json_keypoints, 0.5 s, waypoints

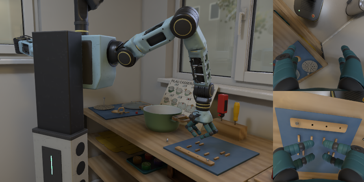R 173 -542 81, 1 1 -100, 37 93 1, 17, tips 19 -16 109, 19 17 109, -19 17 109, -19 -17 109. L 350 286 289, -1 0 -100, -30 95 0, 112, tips 19 66 131, 19 -66 131, -19 -66 131, -19 66 131. Base. Camera -799 -678 446, 89 42 -16, 42 -91 1
{"right": {"points": [172.3, -542.9, 200.7, 166.4, -558.8, 80.5, 180.3, -524.4, 81.0], "thumb": [18.6, -16.5, 109.1], "index": [18.6, 16.8, 109.2], "middle": [-18.6, 16.7, 109.0], "ring": [-18.6, -16.7, 108.9]}, "left": {"points": [350.5, 286.5, 408.6, 329.7, 349.1, 288.6, 369.5, 223.5, 288.5], "thumb": [18.6, 66.1, 131.0], "index": [18.6, -66.1, 131.0], "middle": [-18.6, -66.1, 131.0], "ring": [-18.6, 66.1, 131.0]}, "base": [0.0, 0.0, 0.000]}

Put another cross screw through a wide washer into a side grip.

{"right": {"points": [114.3, -596.7, 165.5, 106.0, -613.2, 45.5, 123.8, -580.8, 45.5], "thumb": [18.6, -16.3, 109.0], "index": [18.6, 16.3, 109.1], "middle": [-18.6, 17.1, 108.9], "ring": [-18.6, -17.1, 108.8]}, "left": {"points": [349.9, 286.0, 408.9, 329.1, 348.7, 289.0, 369.0, 223.1, 288.8]}, "base": [0.0, 0.2, 0.000]}
